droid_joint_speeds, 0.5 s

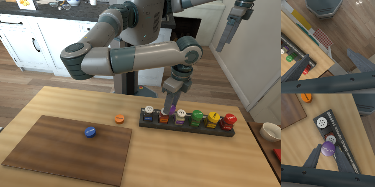R joints 82 63 -73 108 -90 101 -135, 556 -401 146, -1 0 -100, 1 100 0, 46. L joints 112 12 -89 86 -69 97 -105, 586 -17 319, 0 0 -100, 0 100 0, 128. Torso joints 613. Base. Camera 704 -799 593, -45 58 -68, 75 65 5

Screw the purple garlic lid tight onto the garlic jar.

[0.02, -0.29, -0.02, -0.25, -0.06, 0.01, -0.70, 0.72, 0.00, 0.00, 0.00, 0.00, 0.00, 0.00, 0.01, 0.00, 0.000, 0.000, 0.000, 0.000]
